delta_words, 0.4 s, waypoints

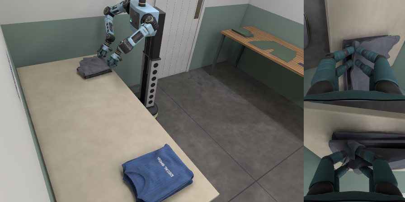R -402 1087 1926, -44 82 -36, 63 0 -78, 0, tips 19 -11 128, 19 6 127, -19 5 127, -19 -8 128. L -275 1091 1778, -45 82 -36, -64 -57 -51, 0, tips 18 9 128, 19 -6 127, -19 -9 128, -19 8 128. Base. Camera 1148, 7 64 77, 99 -12 0

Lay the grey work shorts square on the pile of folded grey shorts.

R down 1 tipaway 0 open 19t500492503i500513504m500514504r500489503 L right 0 tipaway 0 open 19t501509503i500488505m500490503r500510503 B500500500
